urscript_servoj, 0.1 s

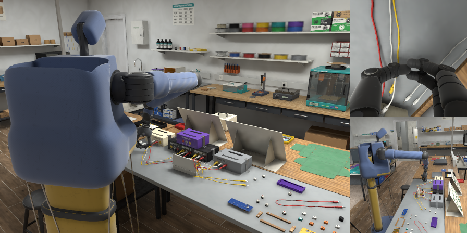R joints 86 21 -118 88 -50 3 62, 775 7 39, -2 22 -98, -10 97 22, 0, tips 0 -7 157, 15 5 159, -15 5 159. Torso joints 907. Base. Camera -1071 -642 890, 93 19 -30, 20 -98 -1
servoj([1.5068, 0.3600, -2.0528, 1.5436, -0.8649, 0.0462, 1.0870])
rq_move(255)
set_thumb([0.000, -0.007, 0.157])
set_index([0.015, 0.005, 0.159])
set_middle([-0.015, 0.005, 0.159])
set_torso([0.907])
set_base([0.000, 0.000, 0.0000])

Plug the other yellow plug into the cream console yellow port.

servoj([1.4698, 0.3955, -2.0401, 1.5547, -0.7938, 0.0595, 1.0449])
set_thumb([0.000, -0.009, 0.158])
set_index([0.015, 0.007, 0.160])
set_middle([-0.015, 0.007, 0.160])
set_torso([0.905])
set_base([0.000, 0.000, -0.0005])
